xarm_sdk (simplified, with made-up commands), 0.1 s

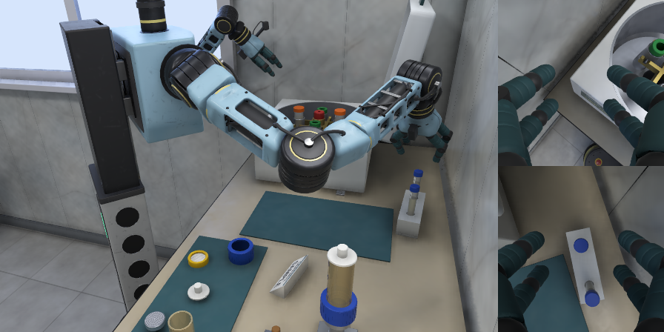R 556 -391 193, 45 21 -87, 43 -90 0, 65, tips 18 -40 131, 19 41 131, -19 41 131, -19 -41 131. L 482 198 290, 66 -9 -74, -14 -99 0, 45, tips 19 31 131, 19 -31 132, -19 -31 131, -19 31 131. Base. Camera -183 -983 602, 38 81 -45, 89 -45 -5
right.set_servo_cartesian([556.3, -391.1, 192.8, 179.9, -29.6, 25.4])
right.set_gripper_position(495)
right.move_thumb(18.4, -40.2, 131.3)
right.move_index(18.6, 41.0, 131.3)
right.move_middle(-18.6, 40.7, 130.9)
right.move_ring(-18.6, -40.7, 131.1)
left.set_servo_cartesian([481.8, 197.7, 289.8, 179.8, -42.0, -7.8])
left.set_gripper_position(344)
left.move_thumb(18.5, 30.6, 131.3)
left.move_index(18.6, -30.8, 131.6)
left.move_middle(-18.6, -30.7, 131.3)
left.move_ring(-18.6, 30.9, 131.2)
base.move(0.0, 0.0, 0.0)

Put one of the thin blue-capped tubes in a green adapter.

right.set_servo_cartesian([571.6, -383.7, 173.3, 179.9, -29.6, 25.4])
right.set_gripper_position(312)
right.move_thumb(18.4, -27.4, 131.3)
right.move_index(18.6, 29.2, 131.3)
right.move_middle(-18.6, 28.8, 130.9)
right.move_ring(-18.6, -28.9, 131.1)
left.set_servo_cartesian([481.5, 197.6, 289.9, 179.8, -42.0, -7.8])
left.set_gripper_position(341)
left.move_thumb(18.5, 31.1, 131.3)
left.move_index(18.6, -30.5, 131.6)
left.move_middle(-18.6, -30.6, 131.4)
left.move_ring(-18.6, 31.2, 131.5)
base.move(0.1, 0.1, 0.0)
